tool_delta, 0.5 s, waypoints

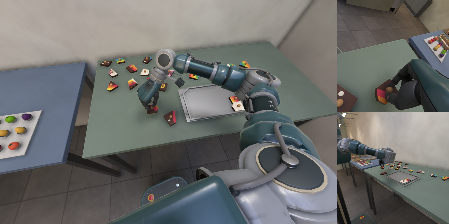R -79 496 334, 0 100 0, -78 0 -62, 2, tips 15 34 125, 16 59 126, 6 44 65, -10 41 58, -22 41 52. Base. Head -22 58. Camera 571, 0 85 52, 100 0 0

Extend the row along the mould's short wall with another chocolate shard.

R539406500499500584498t501508498i501492498m500500500r500502499l500501499 B500500500
